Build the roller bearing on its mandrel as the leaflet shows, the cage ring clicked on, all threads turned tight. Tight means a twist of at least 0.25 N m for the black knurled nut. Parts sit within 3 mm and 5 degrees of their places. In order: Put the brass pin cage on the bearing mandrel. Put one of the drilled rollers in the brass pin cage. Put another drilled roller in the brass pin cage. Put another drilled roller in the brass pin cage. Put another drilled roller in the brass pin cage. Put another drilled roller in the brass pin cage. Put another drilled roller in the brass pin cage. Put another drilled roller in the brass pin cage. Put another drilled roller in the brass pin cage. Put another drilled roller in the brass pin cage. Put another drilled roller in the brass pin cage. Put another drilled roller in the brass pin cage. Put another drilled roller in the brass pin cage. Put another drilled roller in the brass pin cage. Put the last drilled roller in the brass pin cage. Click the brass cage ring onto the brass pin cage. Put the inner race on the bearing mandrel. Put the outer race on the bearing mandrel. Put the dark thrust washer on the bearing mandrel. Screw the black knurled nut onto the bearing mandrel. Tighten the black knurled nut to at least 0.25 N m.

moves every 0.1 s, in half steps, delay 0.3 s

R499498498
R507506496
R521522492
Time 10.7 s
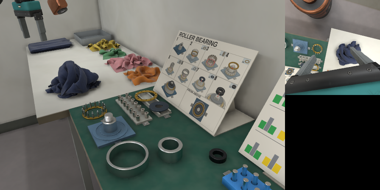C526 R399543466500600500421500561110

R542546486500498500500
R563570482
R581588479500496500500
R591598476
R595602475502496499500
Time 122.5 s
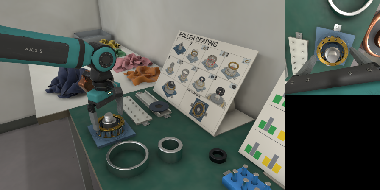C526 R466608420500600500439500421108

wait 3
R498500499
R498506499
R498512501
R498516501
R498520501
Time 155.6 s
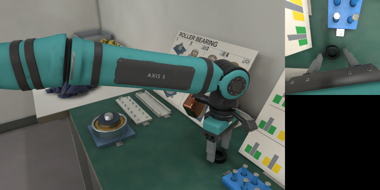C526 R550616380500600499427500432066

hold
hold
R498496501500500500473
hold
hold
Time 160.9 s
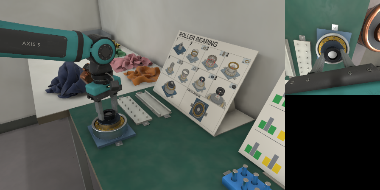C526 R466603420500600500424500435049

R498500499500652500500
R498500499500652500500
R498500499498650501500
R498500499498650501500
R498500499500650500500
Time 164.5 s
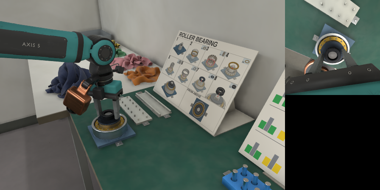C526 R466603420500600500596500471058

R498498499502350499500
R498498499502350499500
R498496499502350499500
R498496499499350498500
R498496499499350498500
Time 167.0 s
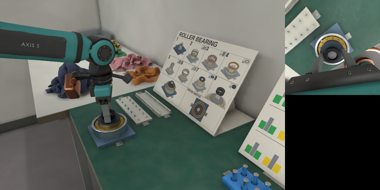C526 R466603419501600500516500401058

hold
hold
hold
R498496499500500500481
hold
hold
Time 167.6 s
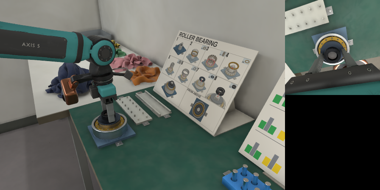C526 R466603420501600500542500409058

hold
R498496499500504500500
R498494499498522501500
R498492499498550501500
R498492499499588502500
R498492499498618501500
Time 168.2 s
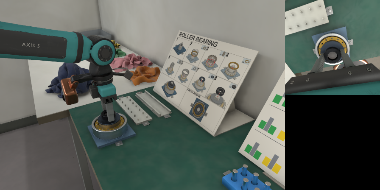C526 R466603420501600500541500409049

R498492499500638500500
R498492499500646500500
R498492499500648500500
R498492499500648500500
R498492499500650500500
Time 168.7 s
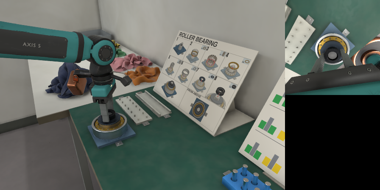C526 R466603420500600500485500401049

R498492499500650500500
R498492501500650500500
R498492501500650500500
R498492501500650500500
R498492501500650500500
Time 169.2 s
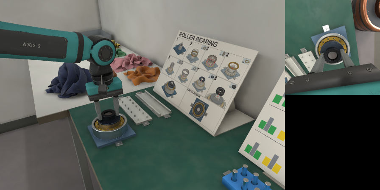C526 R466603419500600500404500472049

R498492501500650500500
R498492501500650500500
R498492501500650500500
R498492501500650500500
R498492501500650500500
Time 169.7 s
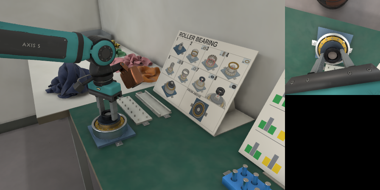C526 R466603420500600500428500569049

R498492501500650500500
R498492499500650500500
R498492499500650500500
R498492499500650500500
R498492499500650500500
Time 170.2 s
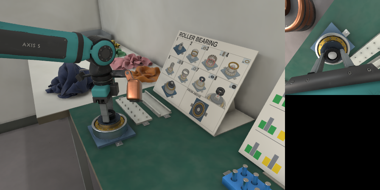C526 R466604420500600500523500597049

R498492499500650500500
R498492499500650500500
R498492499500650500500
R498492499500646500500
R498492499500626500500
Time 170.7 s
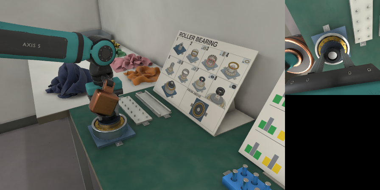C526 R466604420500600500596500529049

R498492499500600500500
R498492499500564500500
hold
hold
hold
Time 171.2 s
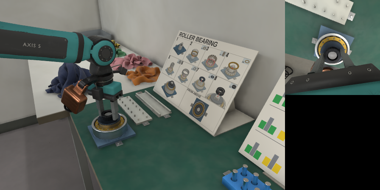C526 R466604420500600500583500444049

hold
hold
R498492499500500500510
R498492499500500500509
hold
hold
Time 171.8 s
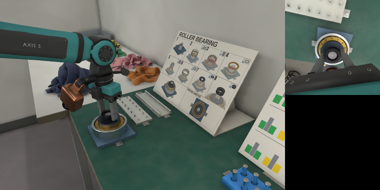C526 R466604420500600500578500437049

R498500501500488500500
R498498501500466500500
R498498499500432500500
R498498499500396500500
R498498499500370500500
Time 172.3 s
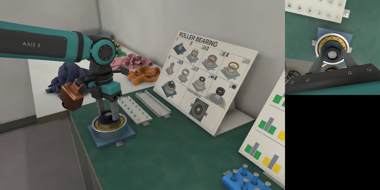C526 R466603420500600500578500438058

R498498499500358500500
R500498500499352498500
R500498500499350498500
R498498501502350499500
R498498499500350500500
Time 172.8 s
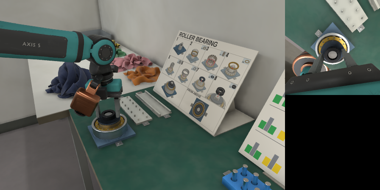C526 R466603420500600500600500501058

R498498499500350500500
R498496499501350498500
R498496499502350499500
R498496499502350499500
R498498499500350500500
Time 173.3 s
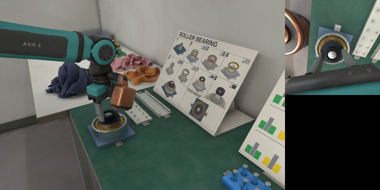C526 R466603420500600500559500581058

R498498501500352500500
R498498499500352500500
R498498499502350499500
R499498498502350499500
R499498498502350499500
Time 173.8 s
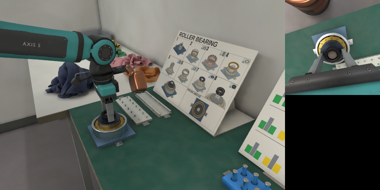C526 R466603420500600500450500587058

R500498500500350500500
R498498499500350500500
R498496499500350500500
R498496499501350502500
R498496501501350502500
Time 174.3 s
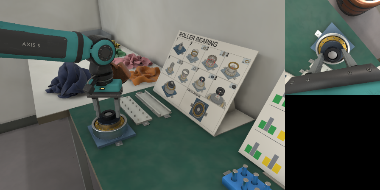C526 R466603420500600500400500501058

R498498501500350500500
R498498501500352500500
R498498499500352500500
R499498498498364501500
R499498498498384501500
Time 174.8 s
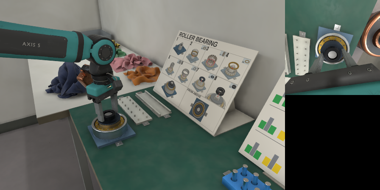C526 R466603420500600500449500414058

R499498498500418500500
R498498501500452500500
hold
hold
hold
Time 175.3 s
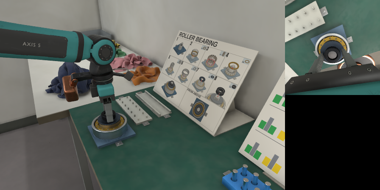C526 R466603420500600500534500406058

hold
R498498499500502500481
hold
hold
hold
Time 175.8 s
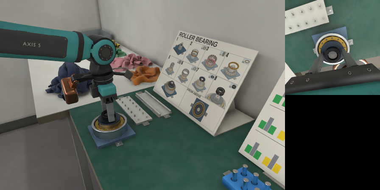C526 R466603420500600500543500410058

R498498499500504500500
R498498499500524500500
R498498499500550500500
R498498499500588500500
R498498499500618500500
R498498499500638500500
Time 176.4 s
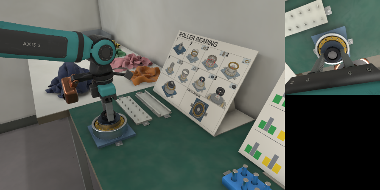C526 R466603420500600500536500407049

R498498499499646498500
R498498499499648498500
R498498499499650498500
R498498499500650500500
R498498499500650500500
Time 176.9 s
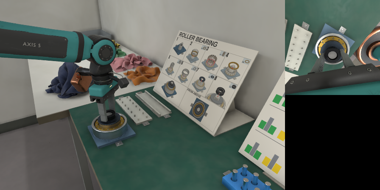C526 R466603420500600500455500411049

R498498499500650500500
R498498499500650500500
R498498499500650500500
R498498499500650500500
R498498499500650500500
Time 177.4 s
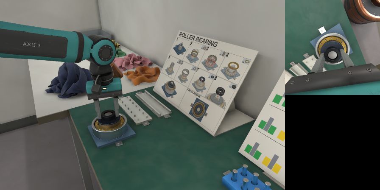C526 R466603420500600500400500494049

R498498499500650500500
R498498499500650500500
R498498499500650500500
R499498498500650500500
R499498498500650500500
